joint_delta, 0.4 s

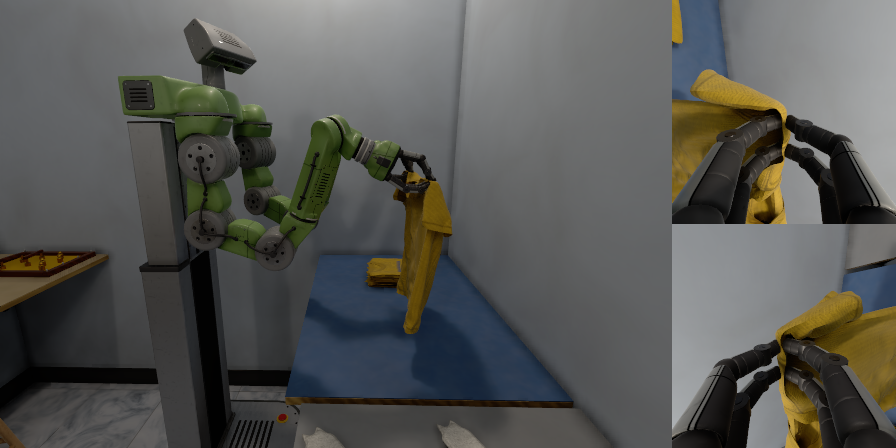R joints 0 -5 64 101 140 118 -39, 595 -198 466, 90 0 -43, -43 0 -90, 0, tips 17 -8 146, 18 6 147, -18 7 147, -18 -9 148. L joints -27 8 50 103 114 122 -34, 595 54 465, 90 0 -44, 44 -1 90, 0, tips 18 6 146, 18 -8 146, -18 -6 147, -18 6 144. Torso joints 719. Base. Camera 408 -1009 563, -3 97 -24, 100 3 -1

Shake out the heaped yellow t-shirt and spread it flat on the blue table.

R500523493504514472513500t501545462i500446439m500444439r500558437 L497521493504512466515500t500458464i500555442m500554440r500449449 B500500500
